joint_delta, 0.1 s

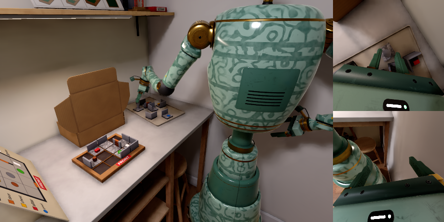R joints -61 31 -4 116 121 -28 51, 112 -198 878, 55 65 -53, 83 -48 26, 110. L joints 8 28 29 79 36 -111 106, 309 641 901, -10 38 -92, 97 23 -1, 37. Torso joints 462. Base. Camera -834 234 1411, 88 16 -45, 17 -98 -1

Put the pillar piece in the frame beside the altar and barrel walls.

L501501498497499507498500 B500500500
